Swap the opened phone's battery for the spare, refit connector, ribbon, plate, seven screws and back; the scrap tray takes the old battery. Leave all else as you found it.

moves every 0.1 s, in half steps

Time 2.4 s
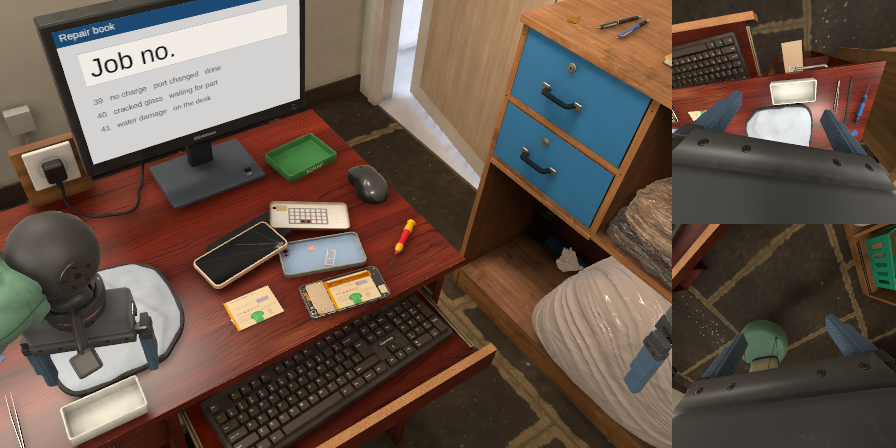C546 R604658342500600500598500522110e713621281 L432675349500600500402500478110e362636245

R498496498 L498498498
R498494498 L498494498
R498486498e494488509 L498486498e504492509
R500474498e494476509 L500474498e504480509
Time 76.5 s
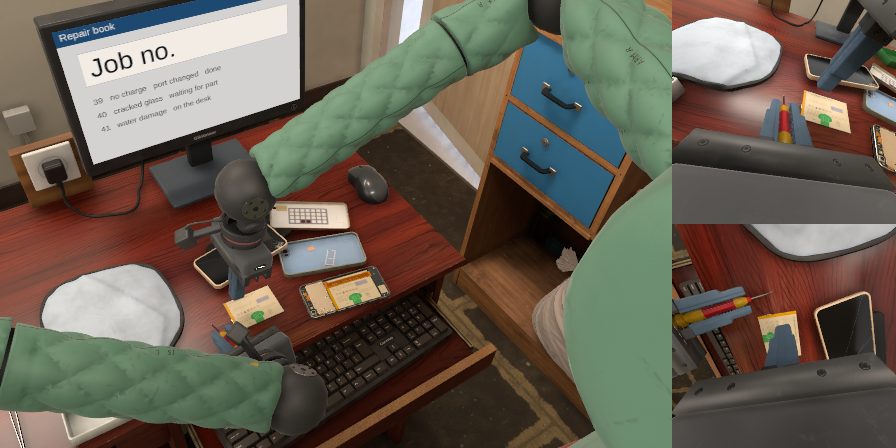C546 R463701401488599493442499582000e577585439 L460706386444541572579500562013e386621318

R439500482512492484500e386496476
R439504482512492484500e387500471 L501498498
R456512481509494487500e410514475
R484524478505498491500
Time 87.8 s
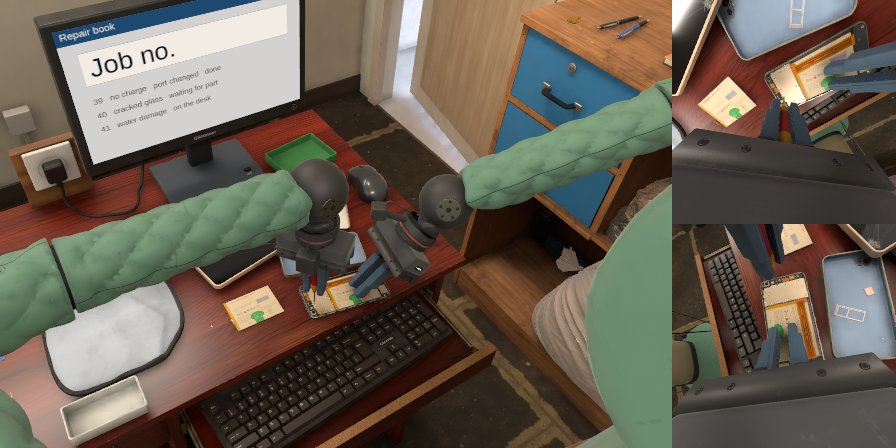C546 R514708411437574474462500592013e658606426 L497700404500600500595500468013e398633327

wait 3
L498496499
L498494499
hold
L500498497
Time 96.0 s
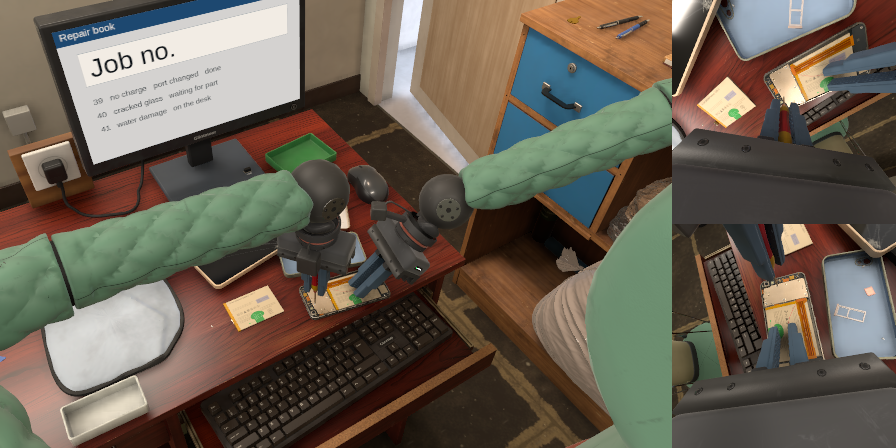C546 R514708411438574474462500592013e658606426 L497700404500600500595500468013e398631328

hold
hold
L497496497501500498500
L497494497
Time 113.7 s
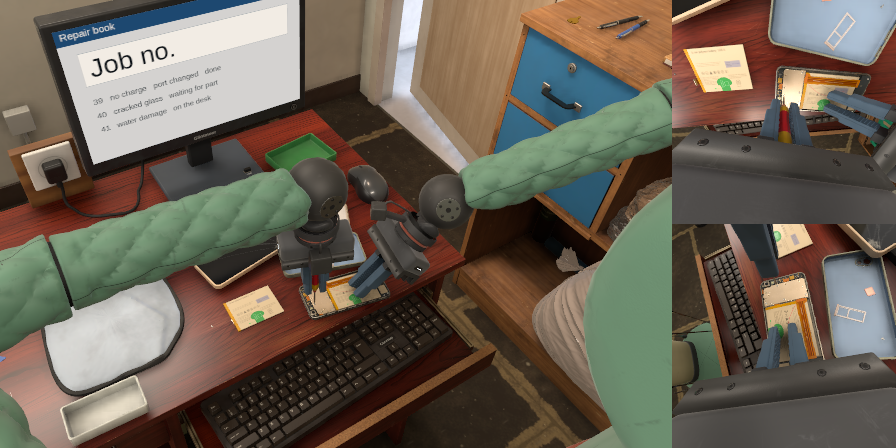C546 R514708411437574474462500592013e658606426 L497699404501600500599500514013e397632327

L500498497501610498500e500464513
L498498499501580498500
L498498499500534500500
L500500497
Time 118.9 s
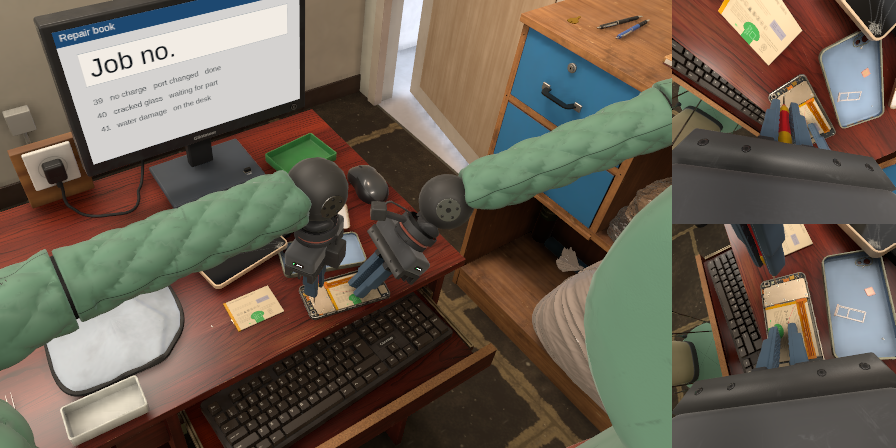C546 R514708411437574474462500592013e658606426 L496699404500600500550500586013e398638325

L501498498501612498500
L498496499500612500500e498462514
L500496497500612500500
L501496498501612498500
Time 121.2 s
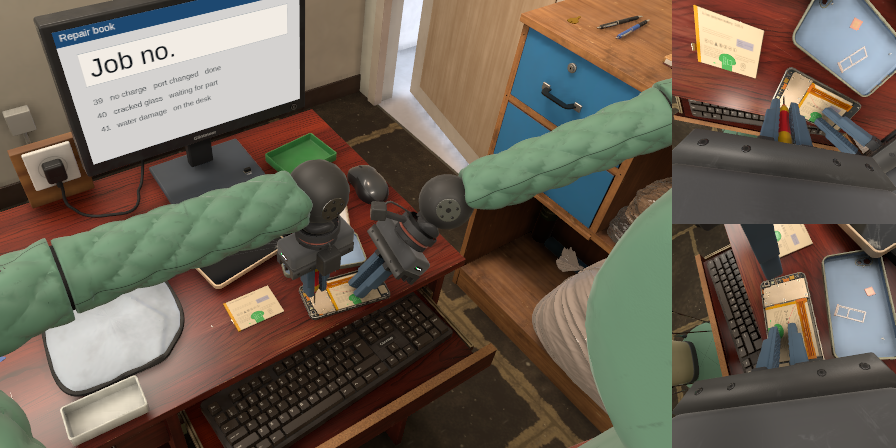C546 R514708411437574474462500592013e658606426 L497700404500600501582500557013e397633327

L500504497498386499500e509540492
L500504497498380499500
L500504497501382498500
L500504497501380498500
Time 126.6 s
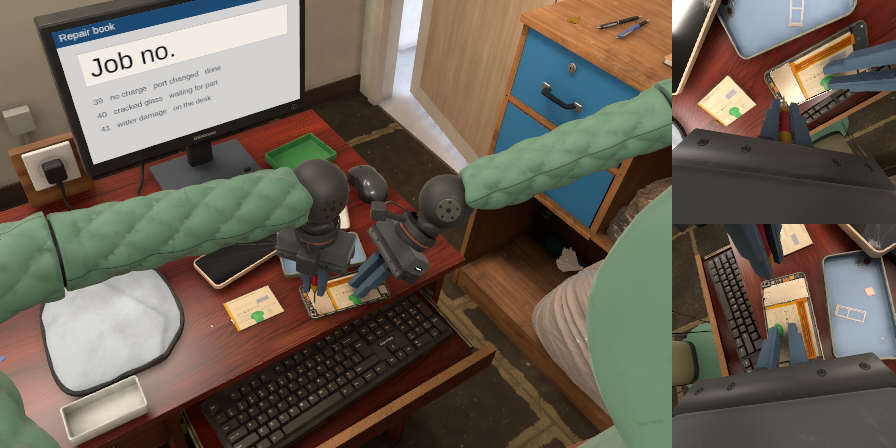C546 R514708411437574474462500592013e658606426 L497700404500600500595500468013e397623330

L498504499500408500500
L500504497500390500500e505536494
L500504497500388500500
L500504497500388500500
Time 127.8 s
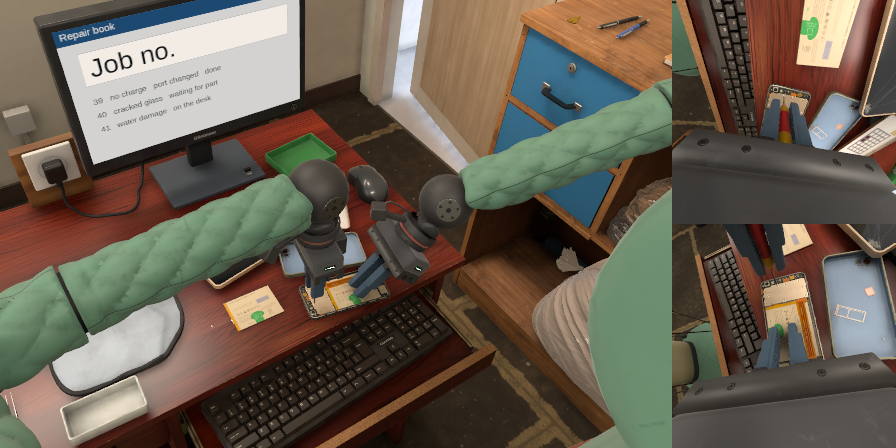C546 R514708411437574474462500592013e658606426 L496700404499600500451500587013e400646323

L501504496501380498500
L500504497500380497500
L500504497500380497500e522554487
L500504497498382499500
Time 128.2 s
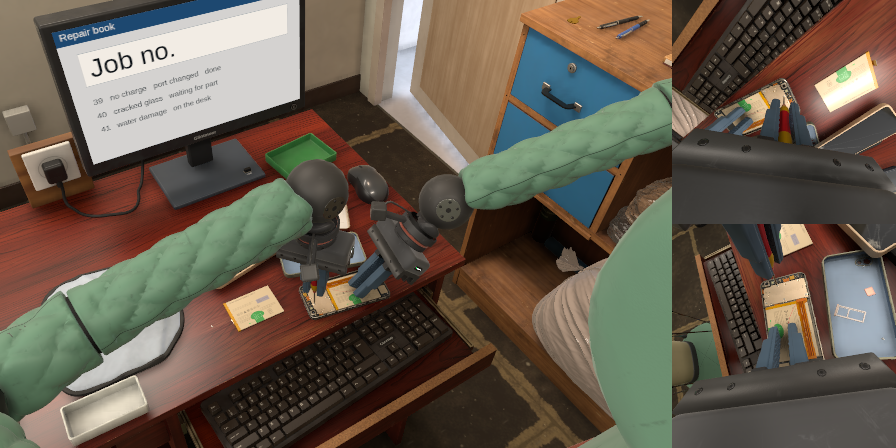C546 R514708411437574474462500592013e658606426 L496700404500600500402500519013e403656320

L501504496500382500500
L500504497500380500500
L501504498500380500500e534560485
L501504498500382497500
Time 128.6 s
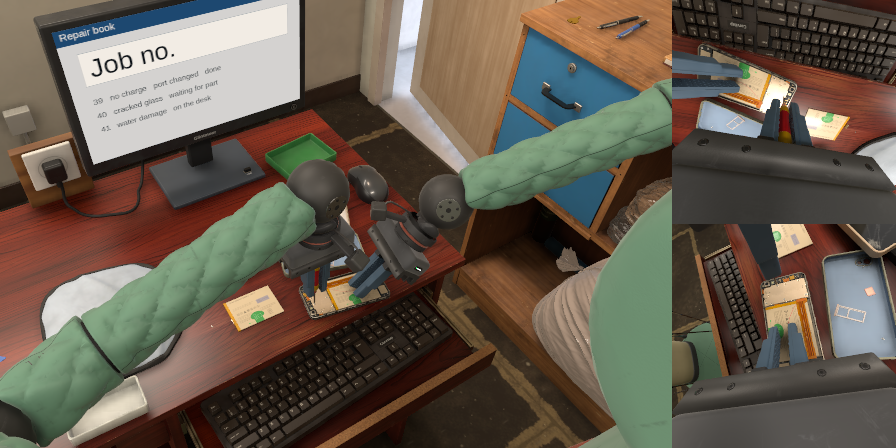C546 R514708411437574474462500592013e658606426 L497700404499600500421500439013e409667317

L500504497501380498500
L500498497501410498500e528540489
L500488497500456500500e506502505
L500484497e495484512
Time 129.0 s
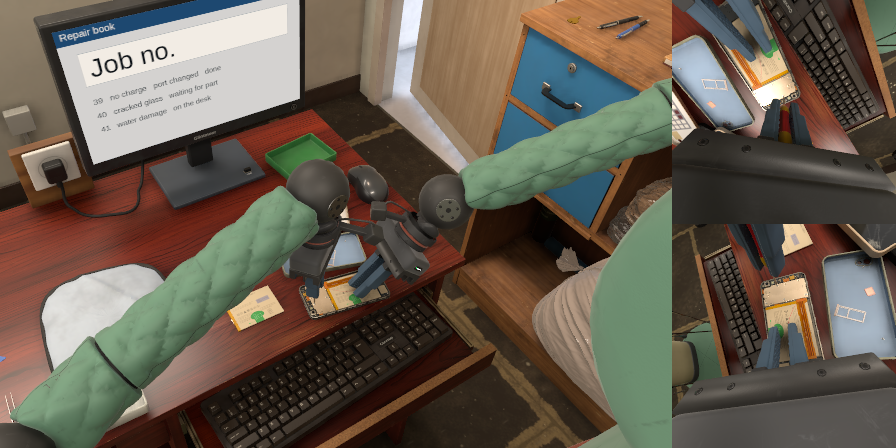C546 R514708411437574474462500592013e658606426 L497699404500600500471500404013e413675315

Le498490509
hold
hold
hold
hold
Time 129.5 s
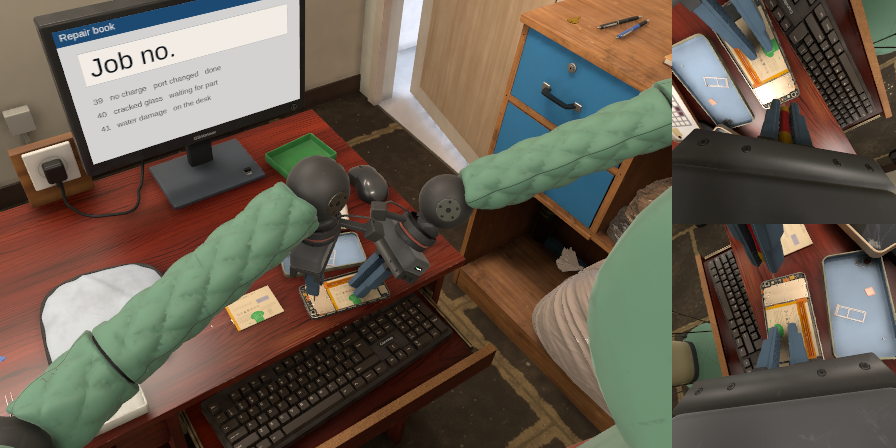C546 R514708411437574474462500592013e658606426 L497698404500600500472500404013e412673315

L500492497500522500500e476458516
L500488497500548500500e451410529
L493486496501568498500e447398528
L487488494498576499500e461428514
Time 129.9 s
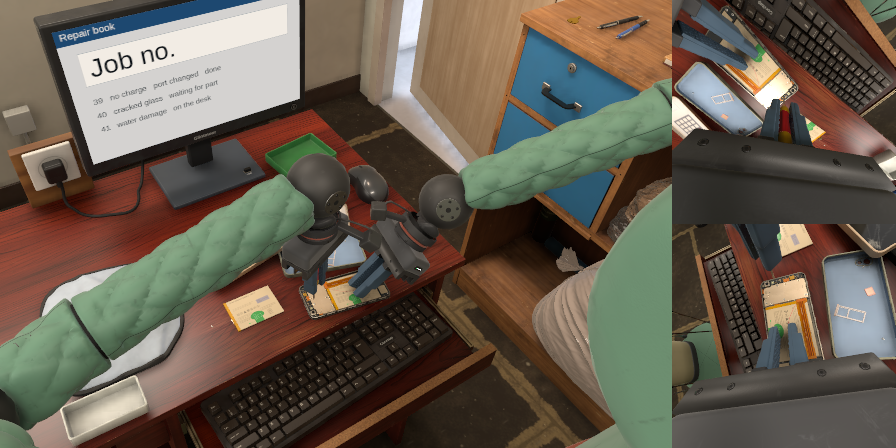C546 R514708411437574474462500592013e658606426 L496697403499600501439500421013e405659319

L484488491498588499500e471448506
L478488489498600499500e472454499
L471488485500608500500e468452494
L468490483500610500500e467450490
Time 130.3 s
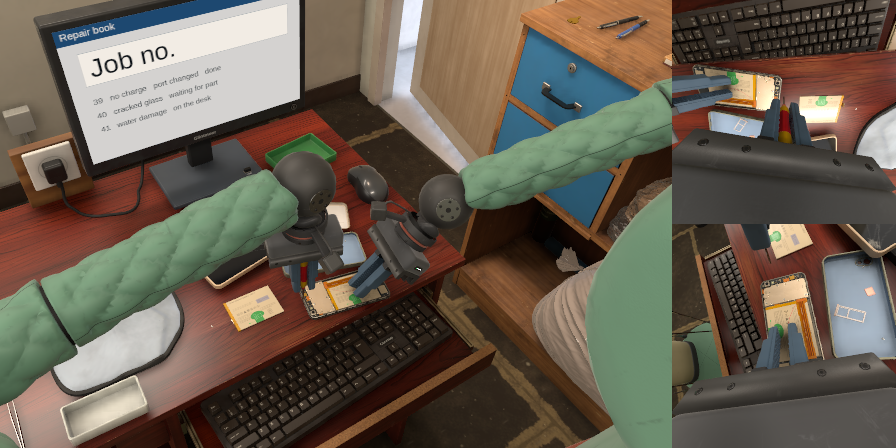C546 R514708411437574474462500592013e658606426 L492695402500600500404500472013e397648319

R501504496 L463492481500608500500e468456485
R501490496 L462494480500608500500e468458483
R503476497503500497487 L457496479500608500500e466458478
R500460497504498495500 L456496478500608500500e469458478
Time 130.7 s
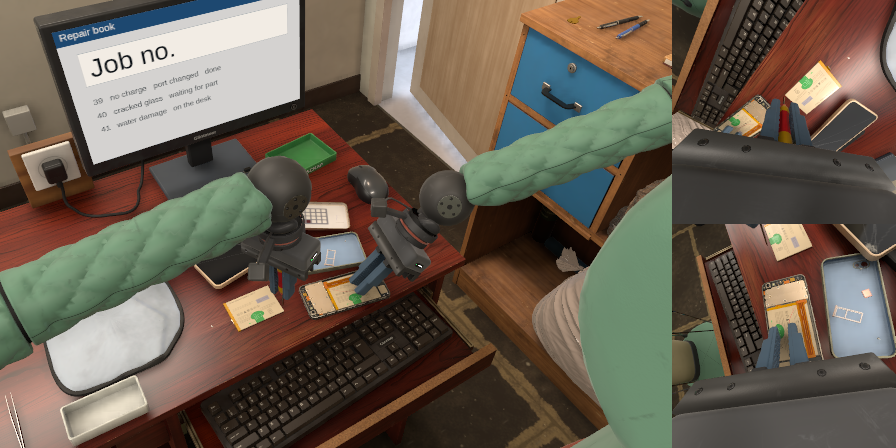C546 R514705411438575475462500592002e659604426 L483694398500600500418500557013e389638314

R493456496504496493500 L456496478500608500500
R471472488506496487500 L454500476500606500500
R450490481509494484500e412474540 L454502476500606500500
R440500477510492482500 L455504479502606501500
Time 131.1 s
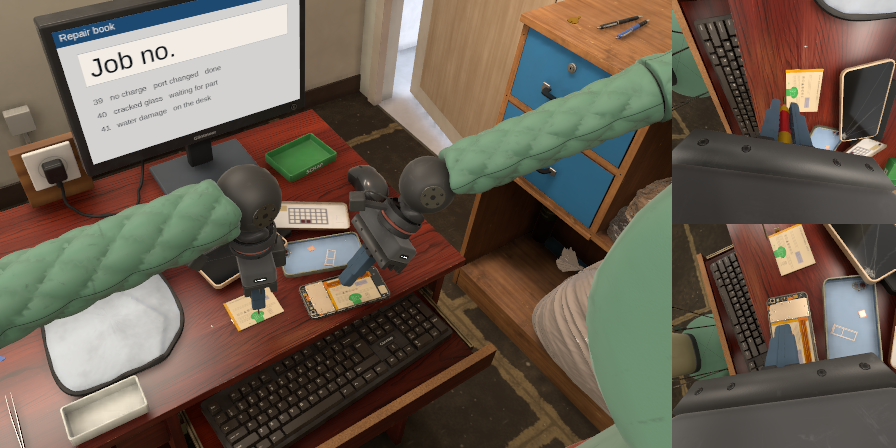C546 R507700409447581476458499591000e651599430 L473695393500600500482500598013e382630307

R439500479511492481500 L459504477503606505500
R440500477513494482500 L468508473516598524500
R440496477512494484500 L474508469533588542500e480460483
R445496479510492485500e391482525 L485512466542570555500e490472494
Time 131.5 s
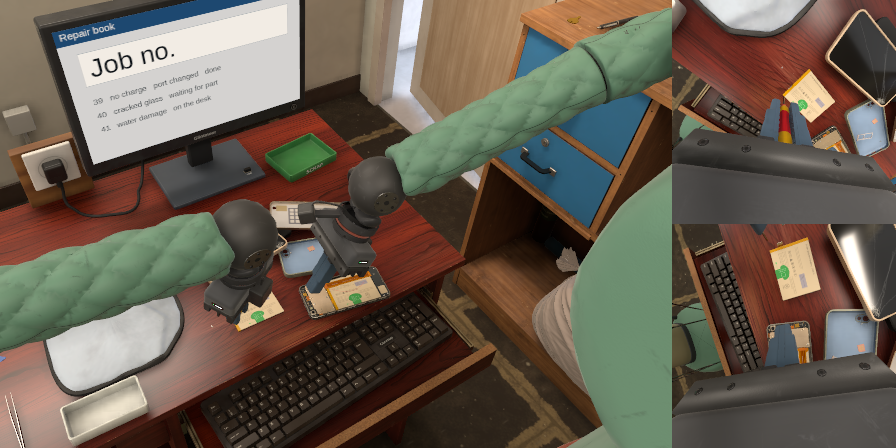C546 R494701404459589481453498588000e630595437 L466697388484597520549490586013e377623302

R450498481509494484500 L489512470546550560500e502490507
R452498482509494484500 L494516474549536563500e513506522
R452500482509494487500 L494522476550526564500
R452500482509494487500 L498526477550522564500
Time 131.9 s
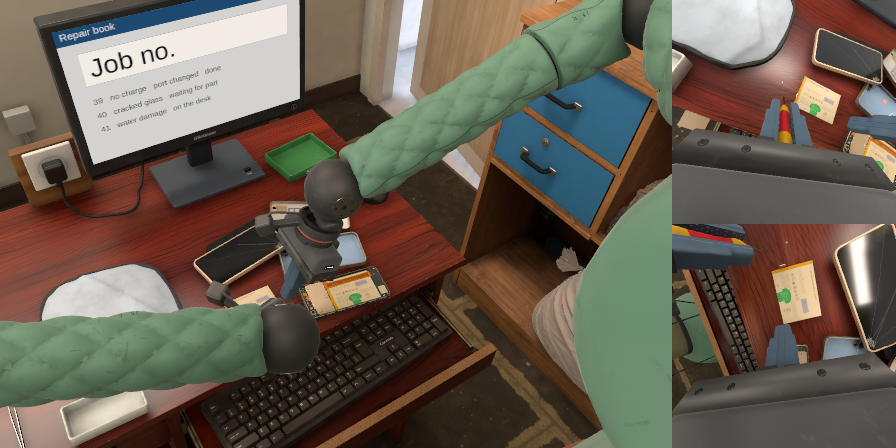C546 R484701401469594485449497586000e610590440 L465701382454568557574493567013e379622305

R448498481509494484500 L500526482544516556500
R442496482510492482500 L500522487536508544500
R440496477510492482500e385484496 L499514492520504525500
R440496477513494482500e380484489 L500504494508502509500
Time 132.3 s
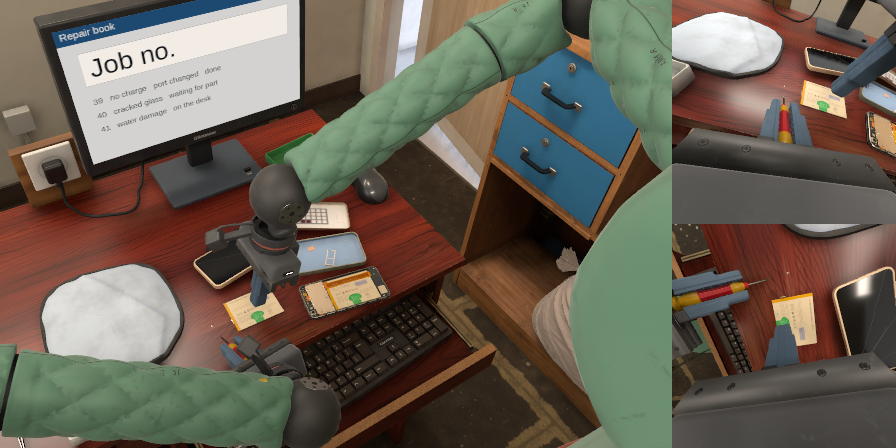C546 R472701397482598490444498583000e589587440 L465706380444541572579500562013e386629314

R437496478513492482500e381488485 L500498497
R442498479510492482500e388494480
R443500480510492482500
R449506477512494484500
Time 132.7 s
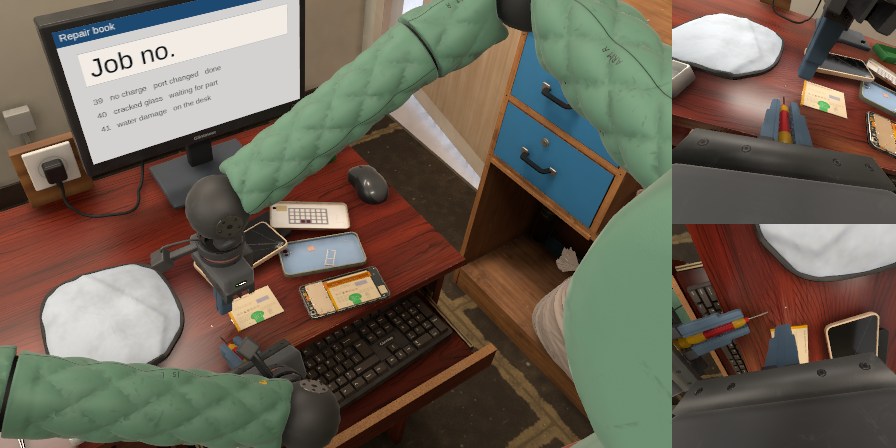C546 R459702393496600497439500579000e565583436 L465706380444541572579500562013e386630314

R468516475508496488500
R494526476504498495500
R510528482
R512522486
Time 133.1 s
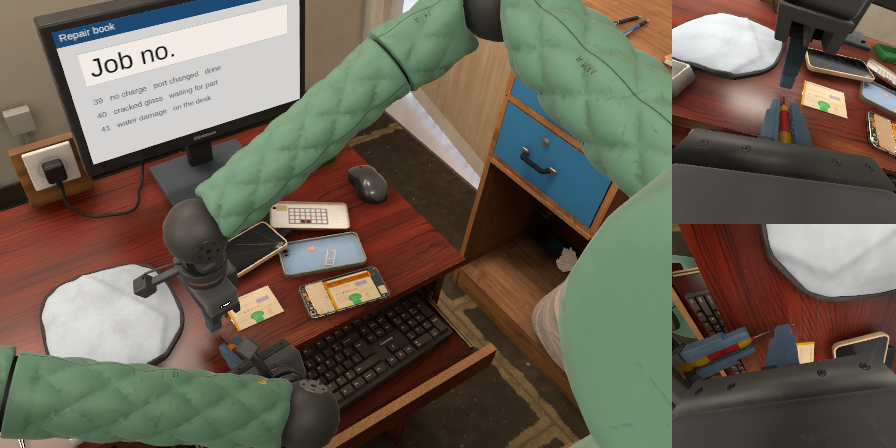C546 R457707389500600500438500579000e555585433 L464706380444541572579500562013e386630314

R508512494500500500500
hold
hold
hold
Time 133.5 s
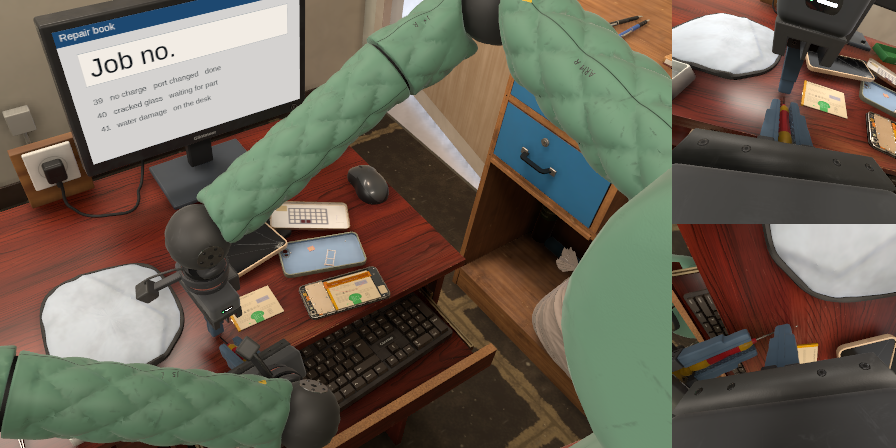C546 R458708388500600500438500579000e555587433 L464706380444541572579500562013e386630314

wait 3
R504496501 L504498501
R506496502 L506498502
hold
hold
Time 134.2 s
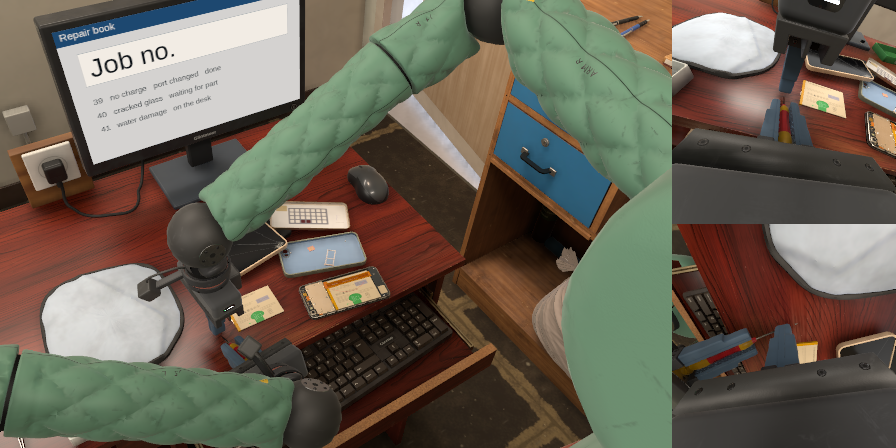C546 R458708389500600500438500579000e556586434 L465706380444541572579500562013e386630314

R501498498
hold
L501500498
R501498498 L500504497
R501504498
R503512497e493514499
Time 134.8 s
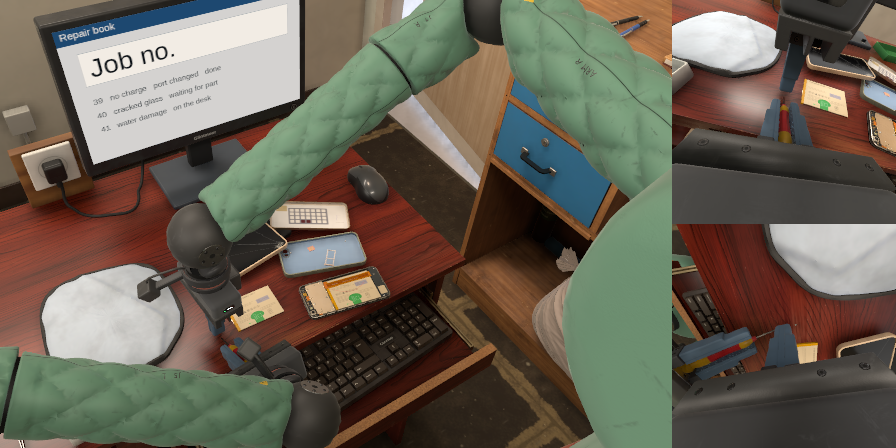C546 R458709389500600500438500579000e555587434 L465707380444541572579500562013e386630314

R503512497e493514499
R503508497e491512498
Re497514500
hold
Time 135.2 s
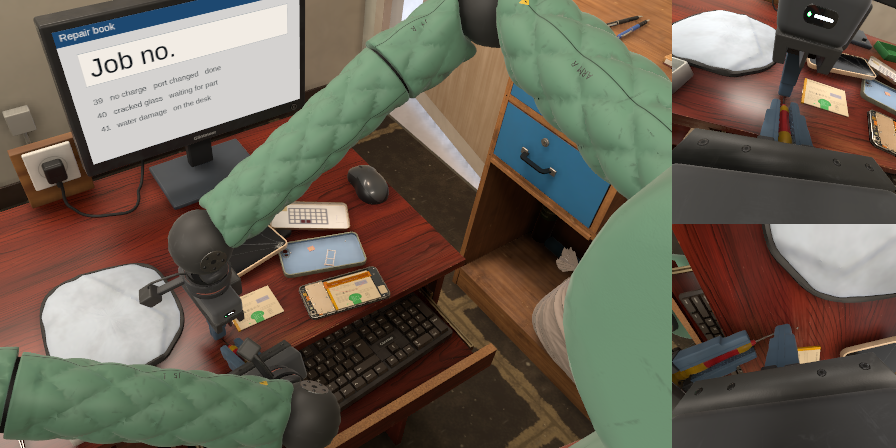C546 R458711389500600500438500579000e555588433 L465707380444541572579500562013e386630314

hold
hold
hold
L505496497
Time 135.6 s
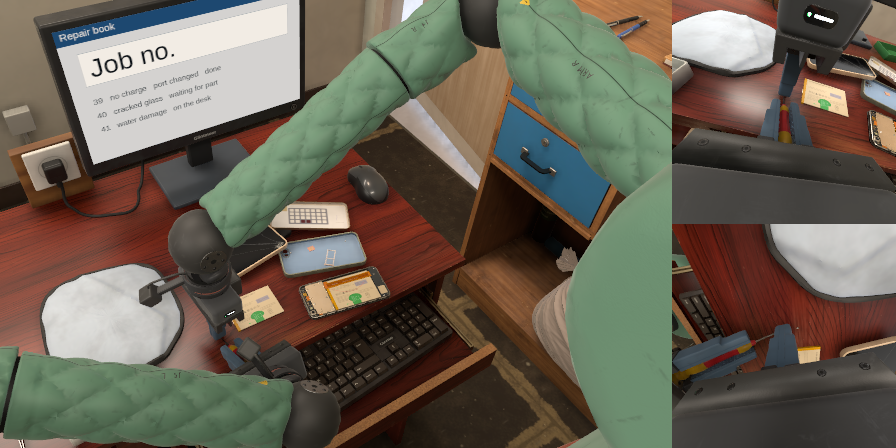C546 R458711389500600500438500579000e555588433 L465707380444541572579500562013e386630314

L505494494
L508492491
L509492489
hold
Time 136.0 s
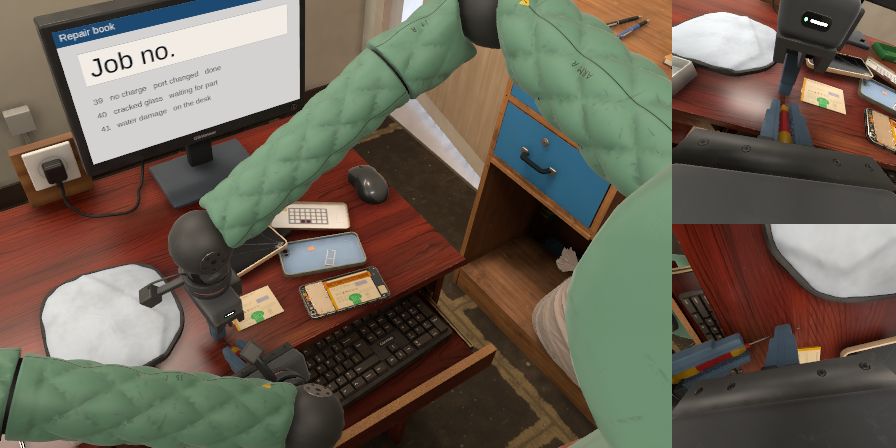C546 R458711388500600500438500579000e555588433 L466706379444541572579500562013e387630314

R503496500
R503494500
R500490500
R499482502
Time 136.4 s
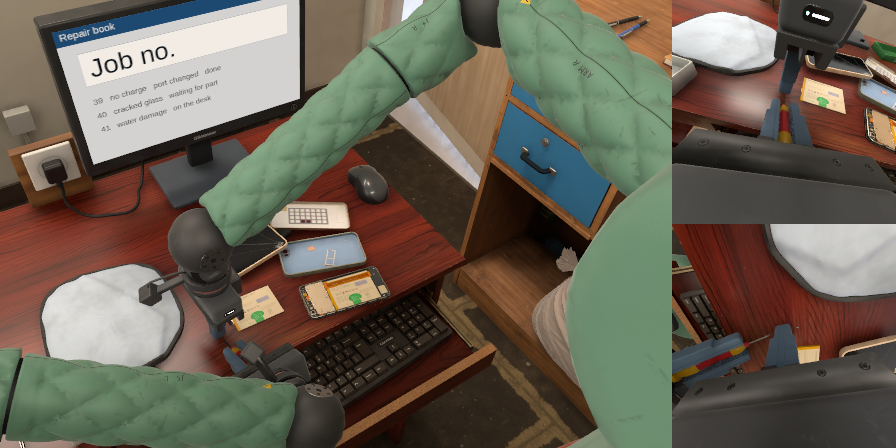C546 R458710389500600500438500579000e555587434 L466706379444541572579500562013e387630314

R497476503
R499480504
hold
hold
hold
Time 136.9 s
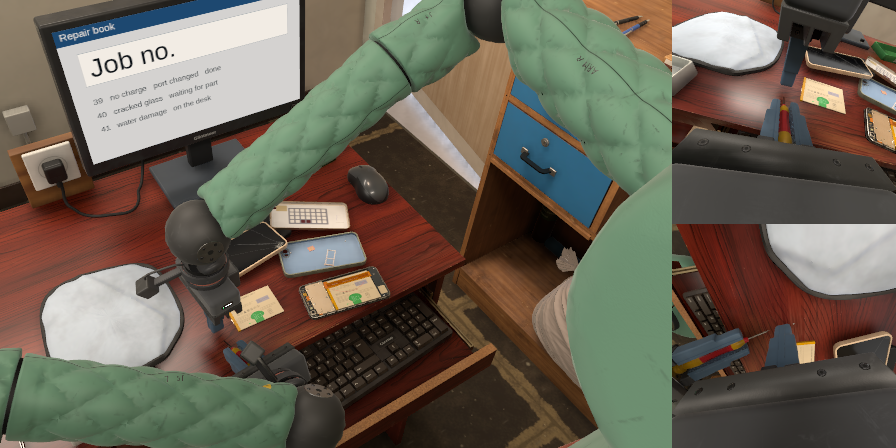C546 R458707389500600500438500579000e556586434 L466706379444541572579500562013e387630314

R494478510
R493460523497500503513e511488502
R527458536494506513500 L503496497
R571474540488510524500
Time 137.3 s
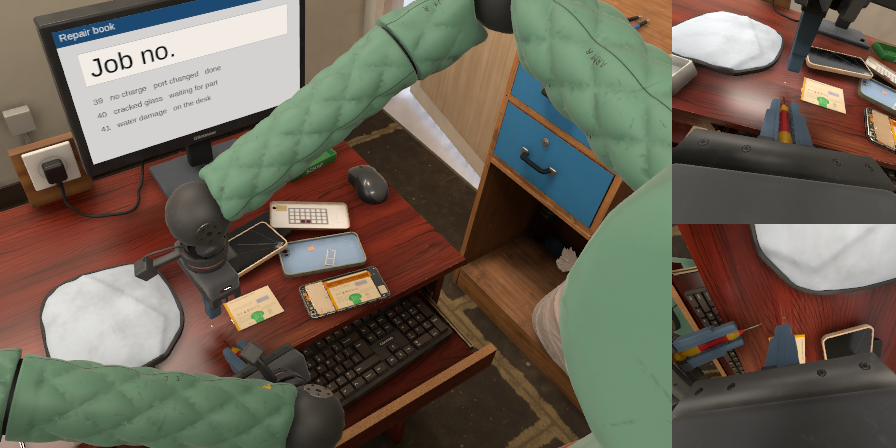C546 R458702394497600498439499580004e562583435 L466706378444541572579500562013e387631314

R601484542482512530500e677530536
R608492537481512531500e680538523 L506496502
R604496532482512530500e679538509 L509488505491500495500e496484502
R603498531482512530500e680544497 L513476509479502490500e493472502
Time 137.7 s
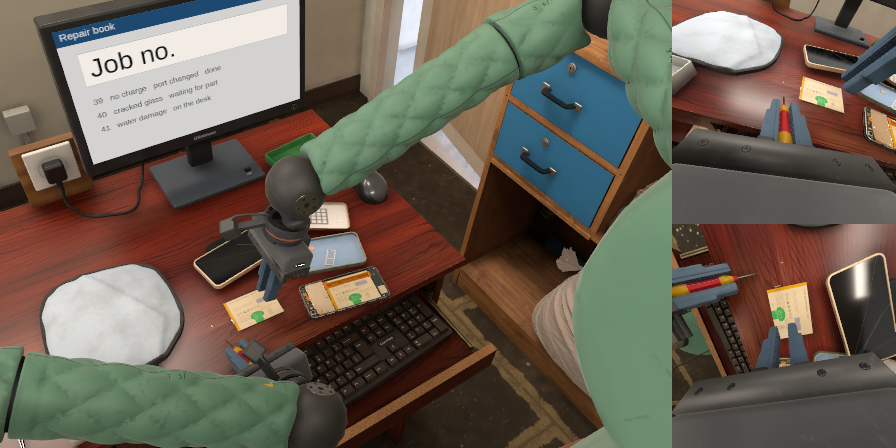C546 R480700402475596487447497585013e600588440 L467705379444543571579500562013e387630315

R596496530484512528500e669540485 L526466522460506482500e485472490
R590496527485510527500e653538476 L538468533443510472500e481492476
R587496528483510525500e645538467 L547466541431516467500e489534467
R587494528483510525500e643538457 L551472544429522465500e506578471
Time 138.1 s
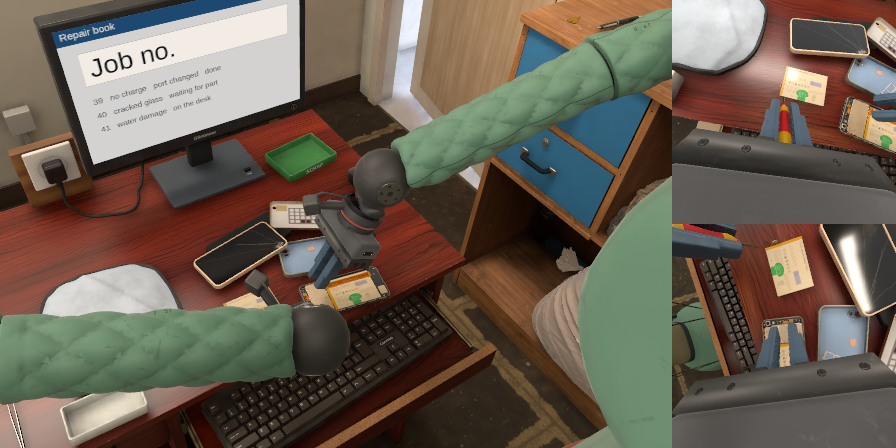C546 R499699409455587479454498589013e636595435 L475699386459575551584509554013e384629311

R590496527485512527500e639540449 L553478551426530463500e524578497
R572508517488510524500 L561486555429540463500e535534536
R549522505490508518500 L565490556435552465500e546502563
R516530490494504510500 L568500550450570475500
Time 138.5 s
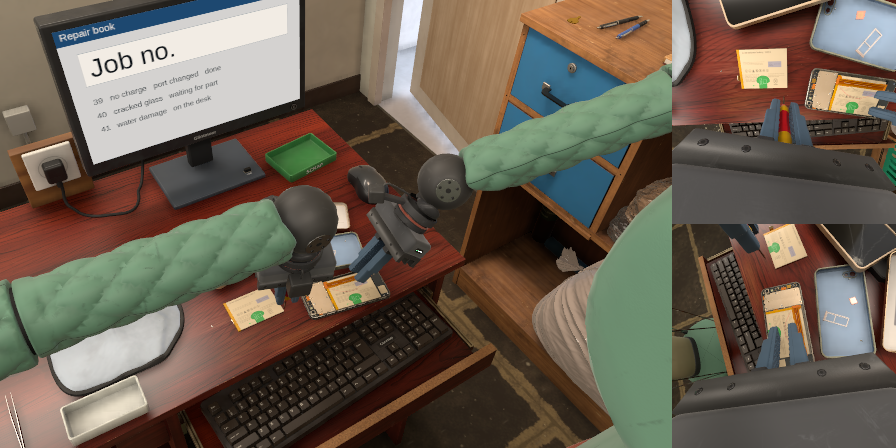C546 R515701413439575475461499592013e660602425 L487696398490599512597507523013e391637317

R493528483 L562508538472580484500
R487514484 L541512523488572492500
L522512508497554497500
R500496494 L508506499500530500500
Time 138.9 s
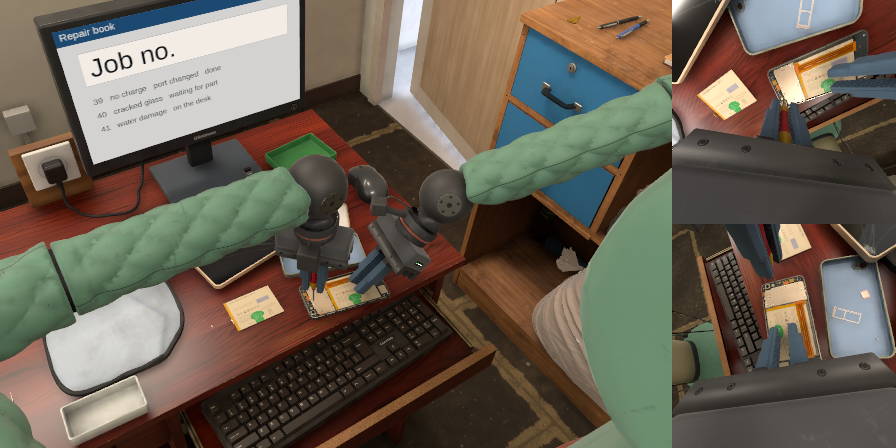C546 R514706411438574474462500592013e659604426 L497698404500600500596500473013e398635326

hold
hold
hold
hold
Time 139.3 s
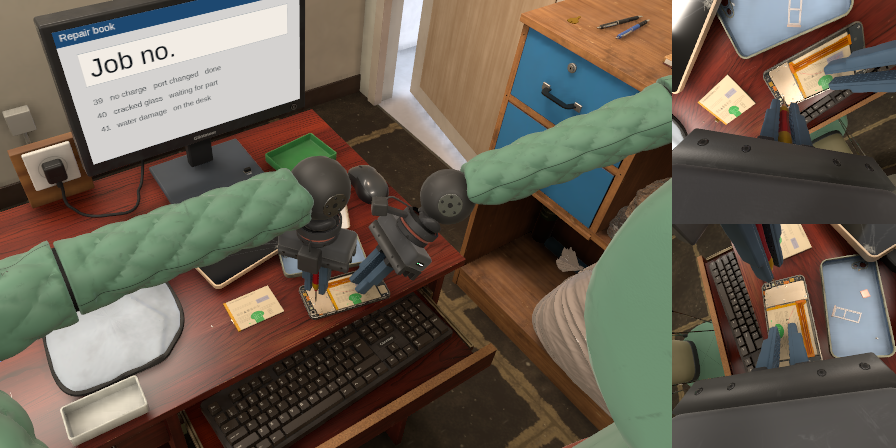C546 R514706411438574475462500592013e659604426 L497699404500600500595500469013e398635327

L500498497
hold
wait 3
R497496495 L497498497
L495496496
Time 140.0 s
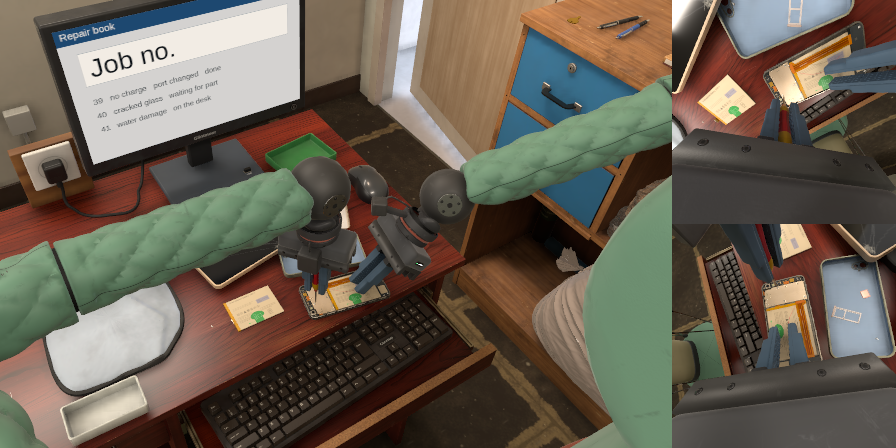C546 R514706411438574474462500592013e659604426 L497699404500600500595500469013e398635327

hold
hold
hold
R497502497 L500498497
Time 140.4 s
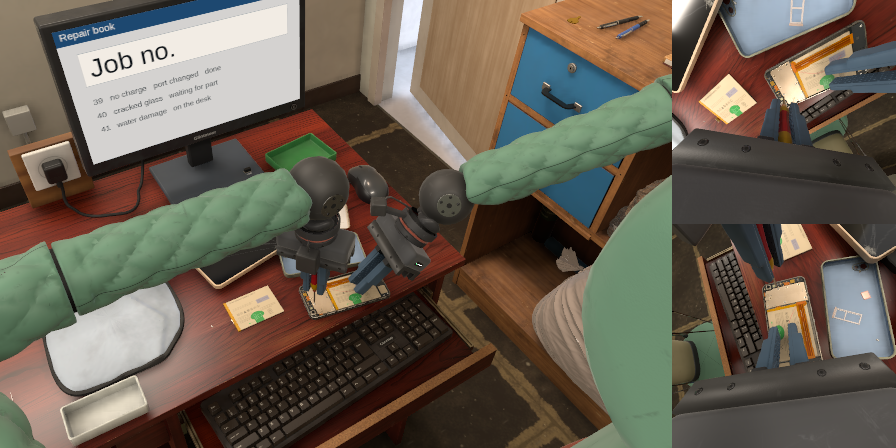C546 R514705411438574474462500592013e659604426 L497699404500600500595500469013e398635326

R495506496 L500498497503502500500
R497508495 L498498499
R498508496 L498498499500500500500
R498510496
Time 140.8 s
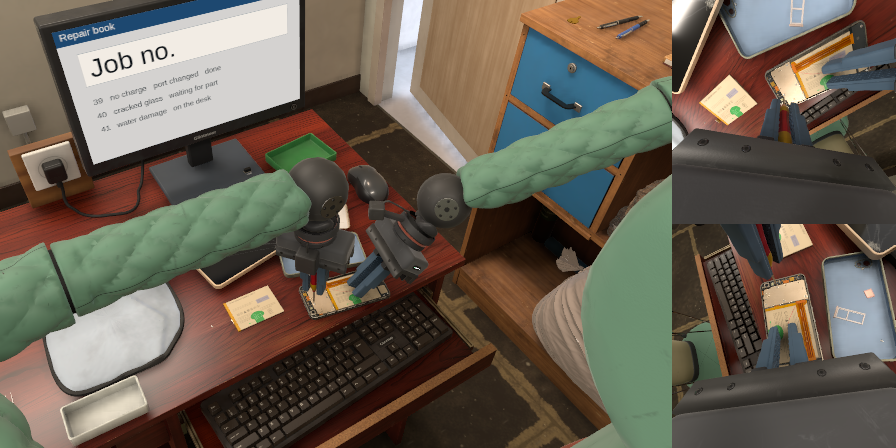C546 R513708411438574475462500592013e658605427 L496699404500600500595500468013e397635326

R500510494
R500510494
hold
hold
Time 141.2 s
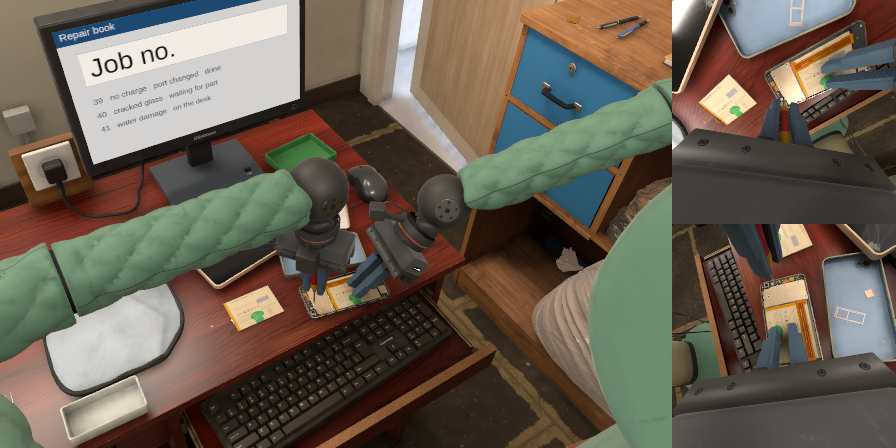C546 R513708411437574475462499592013e658606426 L496699404500600500595500468013e398635326

hold
hold
L500496497
R501510496
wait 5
L500500500
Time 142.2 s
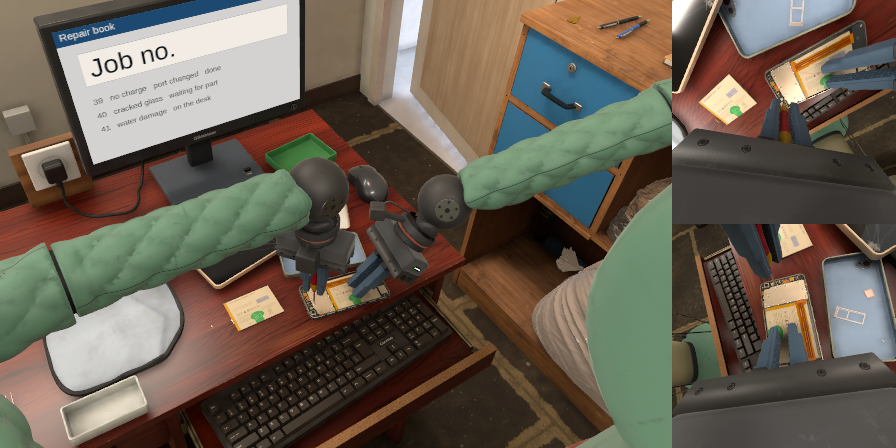C546 R513708411437573474462499592013e658606426 L496699404500600500595500468013e398635326

L500502500501500498500
L500502500
L498500499
hold
L500500497
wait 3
